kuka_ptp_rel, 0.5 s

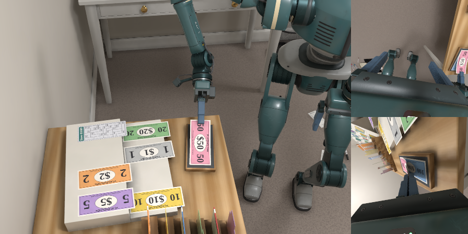R joints 31 107 -97 132 -70 -36 52, 306 -393 840, 85 14 -51, -50 -10 -86, 2. L joints 98 12 -84 93 99 -97 82, 416 -17 1018, 0 0 -100, 0 -100 0, 110. Torso joints 364. Base. Camera 1140 -305 1809, -65 -13 -75, -20 98 0

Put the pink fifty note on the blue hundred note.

R: PTP_REL {A1 -0.81, A2 -2.96, A3 -1.86, A4 -2.53, A5 -2.04, A6 -2.50, A7 0.99}
R: GRIP(12.6)
